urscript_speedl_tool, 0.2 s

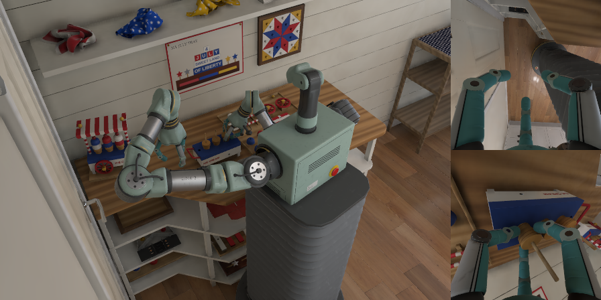R -47 1277 1467, -50 87 -2, -87 -50 -5, 32, tips 0 -19 143, 24 9 145, -25 10 145. L -217 978 1021, 0 100 0, 45 0 89, 60, tips 0 38 147, 33 -18 146, -33 -19 147. Base. Camera 1395, -3 68 73, 100 4 0

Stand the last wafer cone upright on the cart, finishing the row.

speedl(in_tool([-0.001, 0.003, -0.001, 0.59, -0.02, 0.03]), a=5) # right
rq_move(198) # right
set_thumb([0.000, 0.000, 0.000]) # right
set_index([0.049, 0.006, 0.015]) # right
set_middle([-0.052, 0.006, 0.015]) # right
speedl(in_tool([0.000, 0.000, 0.000, 0.00, 0.00, 0.00]), a=5) # left
rq_move(148) # left
set_thumb([0.000, 0.000, 0.000]) # left
set_index([0.000, 0.000, 0.000]) # left
set_middle([0.000, 0.000, 0.000]) # left
set_base([0.000, 0.000, 0.00])
